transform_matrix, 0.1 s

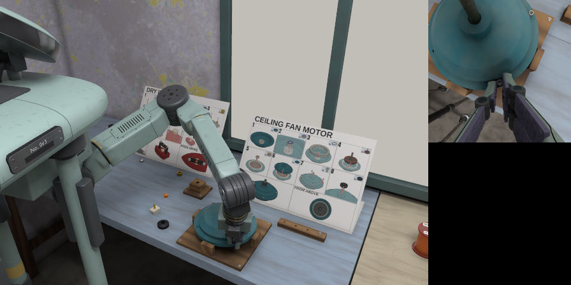R 333 -429 853, 34 11 -93, 21 -98 -4, 8. Base. Camera -411 -629 1569, 84 28 -47, 31 -95 -2
matrix: 0.917 0.213 0.338 0.333 0.187 -0.976 0.109 -0.429 0.353 -0.037 -0.935 0.853; gripper: 0.008
base: 0.000 0.000 0.000

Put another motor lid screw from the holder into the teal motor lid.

gripper: 0.023
